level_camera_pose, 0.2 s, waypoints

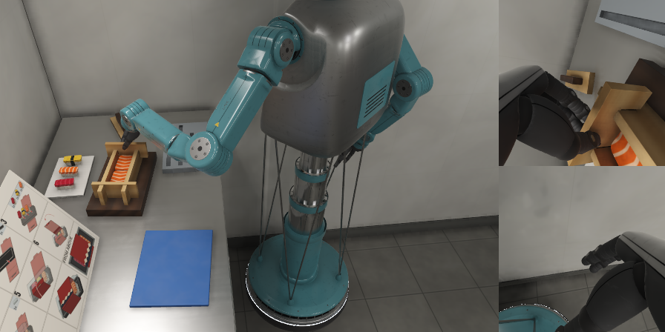R 388 1062 1324, -49 86 -13, 46 38 80, 96, tips 15 -12 123, 21 106 124, 4 106 125. L -389 792 1072, -49 87 -1, 2 1 -100, 7, tips 15 -34 124, 22 -56 126, 4 -57 125. Base. Camera 1794, 1 64 77, 100 -1 0
R597766581451586487546538580096t500500500i500500500m500500500 L403698518451587499502501400007t500500500i500500500m500500500 B500500500

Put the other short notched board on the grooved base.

R597765581451586487546538580096 L403701518450587499502499400000t502482493i498512495m501506498
